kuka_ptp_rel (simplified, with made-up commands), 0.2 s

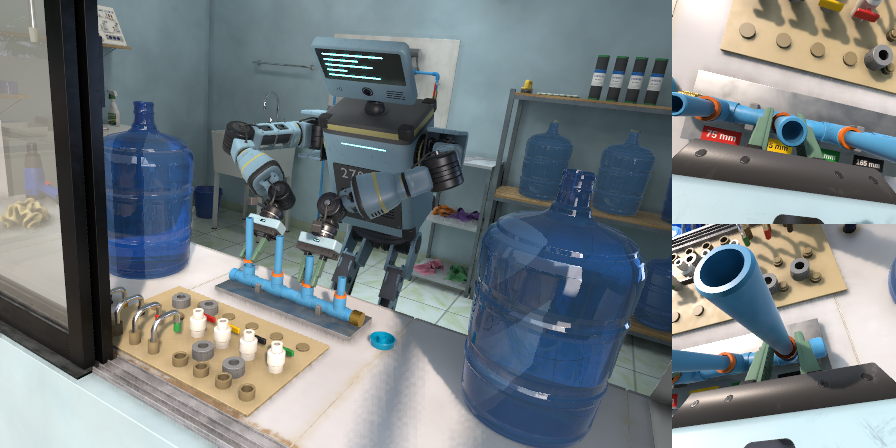R joints 114 23 -114 98 39 -63 97, 614 -95 107, 67 0 -74, -1 -100 -1, 30. L joints 117 21 -116 90 60 -58 84, 616 106 94, 50 2 -87, 1 -100 -1, 30. Torso joints 427. Base. Camera 1604 710 608, -84 -46 -29, -50 86 10

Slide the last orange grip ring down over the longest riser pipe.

R: PTP_REL {A1 -1.17, A2 -0.37, A3 -0.11, A4 -0.94, A5 -1.01, A6 0.42, A7 0.28}
R: GRIP(1.1)
L: GRIP(1.2)
